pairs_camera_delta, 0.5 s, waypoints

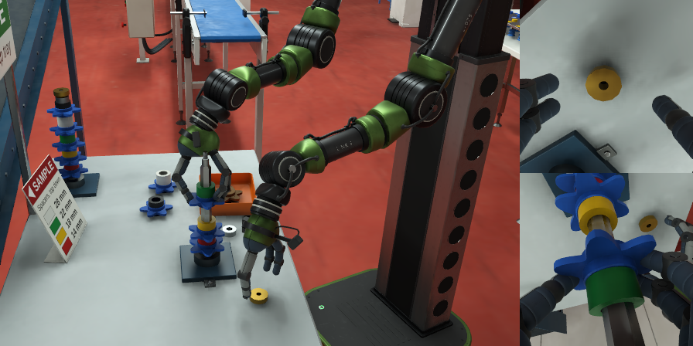R -119 48 1258, 11 99 -8, 99 -11 -1, 45, tips 0 -31 145, 12 35 147, -12 26 145. L 0 217 1205, -3 89 46, -52 38 -76, 80, tips 0 49 145, 12 -48 147, -12 -48 147. Base. Camera 809, 3 -89 -46

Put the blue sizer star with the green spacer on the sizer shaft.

R: position x=-2 y=+33 z=+20 rotation rx=+0.1 ry=-0.1 rz=+0.1 grip=-15 thumb thumb_x=+0 thumb_y=+14 thumb_z=-3 index index_x=+0 index_y=-20 index_z=-5 middle middle_x=+0 middle_y=-8 middle_z=-2 | L: position x=+1 y=+1 z=+0 grip=+1 thumb thumb_x=+0 thumb_y=+0 thumb_z=+0 index index_x=+0 index_y=+0 index_z=+0 middle middle_x=+0 middle_y=+0 middle_z=+0 | base forward=+0 left=+0 turn_left=-0.1
